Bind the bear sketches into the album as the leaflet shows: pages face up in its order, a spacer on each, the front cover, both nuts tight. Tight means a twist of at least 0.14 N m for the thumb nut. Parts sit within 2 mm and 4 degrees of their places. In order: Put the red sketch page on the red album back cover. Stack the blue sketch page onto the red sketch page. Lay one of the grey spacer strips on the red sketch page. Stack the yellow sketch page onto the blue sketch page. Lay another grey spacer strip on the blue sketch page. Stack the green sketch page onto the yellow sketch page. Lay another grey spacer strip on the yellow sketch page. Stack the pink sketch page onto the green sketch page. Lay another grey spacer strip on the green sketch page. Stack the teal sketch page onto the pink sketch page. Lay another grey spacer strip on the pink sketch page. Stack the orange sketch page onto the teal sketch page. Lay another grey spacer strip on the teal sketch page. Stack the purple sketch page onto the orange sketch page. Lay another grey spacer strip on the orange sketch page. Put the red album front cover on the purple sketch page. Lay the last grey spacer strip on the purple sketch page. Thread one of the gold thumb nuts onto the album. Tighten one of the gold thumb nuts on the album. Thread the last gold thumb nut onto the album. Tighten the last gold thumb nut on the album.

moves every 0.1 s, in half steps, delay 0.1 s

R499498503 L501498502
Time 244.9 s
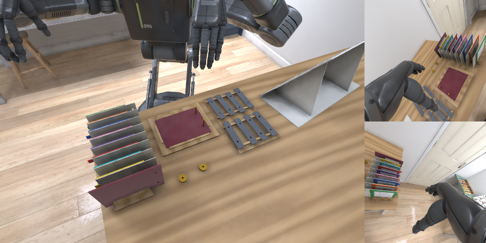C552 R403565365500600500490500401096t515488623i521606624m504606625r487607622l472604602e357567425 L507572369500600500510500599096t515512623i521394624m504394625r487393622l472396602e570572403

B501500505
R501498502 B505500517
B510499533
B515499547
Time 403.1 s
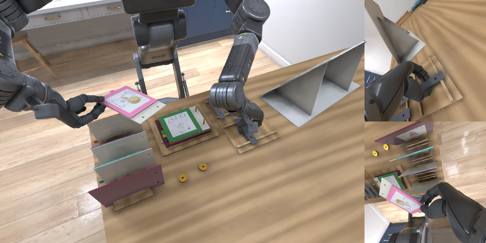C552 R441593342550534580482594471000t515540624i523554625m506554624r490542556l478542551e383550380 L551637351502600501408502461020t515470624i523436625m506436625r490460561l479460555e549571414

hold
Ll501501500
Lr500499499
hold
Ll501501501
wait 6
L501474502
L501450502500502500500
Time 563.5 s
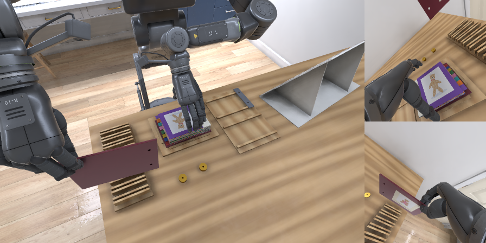C552 R448576291500600500539500408000t516540624i523554625m508552625r490543556l478542551e392533376 L496622357501600500464500593096t515525616i522383618m504380617r487394616l472388597e557574418

Lt500487506i502511506m502513508r503566456l507573480
Lt500492504i501507503r506533454l507550457
Lt499496502r502507479l505518465
Lr500501495l502502485
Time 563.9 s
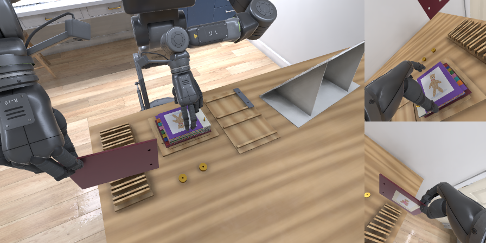C552 R448576291500600500539500408000t516540624i523554625m508552625r490543556l478542551e392533376 L496622357501600500464500593096t515513623i524394624m506393625r490460570l478461566e557574418

Lr500500496l501500494
R501496509503502498500 L506498506500504500500t500494501i500510501m500506500l500500496
R499496517511506498500 L515498509500510500500t500489501i500516501m500512500
R495496526518512498500 L527496516500518500500t500486501i500514500m500513500l500500499
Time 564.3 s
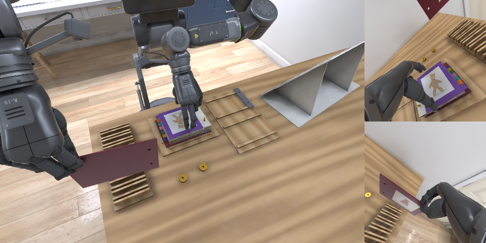C552 R448576292501600504537503407000t516540624i523554625m508552625r490543556l478542551e392533376 L497622357501600501467500594090t515508624i524405625m506400625r491460566l479461560e559574419

R496496535525516499500 L535496523498524501500t500489501i500513500m500512500
R494498544529520498500 L546496528498532501500i500514500m500512500
R492500547534522498500 L554498534500538500500i500513500m500512500
R490502551537524498500 L562496539501544502500t500498498i500512500m500512500e585474560
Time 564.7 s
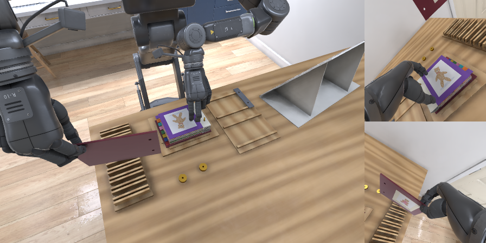C552 R447576301504597524524522405000t516540624i523554625m508552625r490543556l478542551e392531376 L507622363501600500489500599061t515496625i524422625m506416625r491460566l479461560e573572427

R490500551537524498500 L564496538499546503500t500492499i500504500m500512500e584468566
R490502551537524498500 L566496537498546501500t500490500i500504500m500511500
R489508550538524497500 L564498538500546500500t500488500i500503500m500505500
R489512550538524497500 L565496540501546502500t500488500m500503500
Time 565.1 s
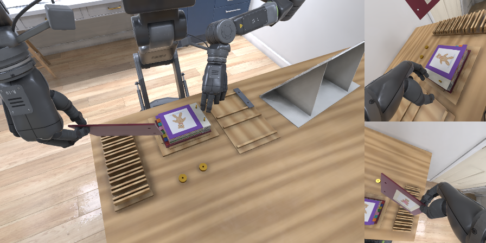C552 R445577312513587548508547412000t516540624i524554625m508552625r490543556l478542551e392531376 L520622370500600499523501597041t515485625i524429625m506430625r491460566l479461560e590565441

R490516551538524497500 L565498540501546502500t500499500i500500501
R488520552538524497500 L567498539498546501500t500497499i500503500m500504499r499500499l500500499
R488524552537524498500 L566496537498546501500t500498500i500501500m500501500r499500500
R488528552536524497500 L566496537500548500500t500495500
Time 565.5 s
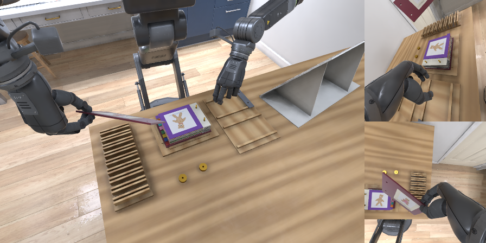C552 R443581324525571566494569428000t516540624i524554625m508552625r490543556l478542551e390534377 L534621378499600499554501584033t515480624i524432625m506432625r490460565l479461559e600558456

R488532552537524496500 L564496538500548500500t500500501r500500501
R487532551538522497500 L564498538500546500500t500496499i500502499m500501499r500499500
R485534552537522498500 L564498538500546500500t500498500i499500500m500499500
R489532550534522498500 L561500537499546503500t500498500i500499500l500500501
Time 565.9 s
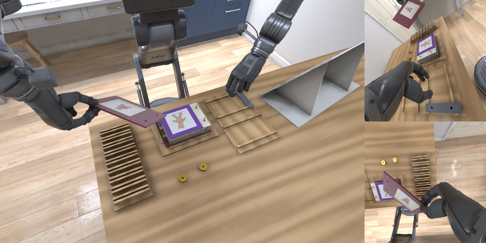C552 R441588335539550577485586451000t517540624i524554625m508552625r490543556l478542551e385540378 L548621386499600499579501561029t515476624i524432625m506432624r490459566l479461559e604554466

R490526544528518496500 L556504536499544503500
R492518533522514498500 L540516527500534500500r500500501e502502511
R494514525516512499500m497489494 L524532516500520500500
R496510517511506498500 L509530506500510500500
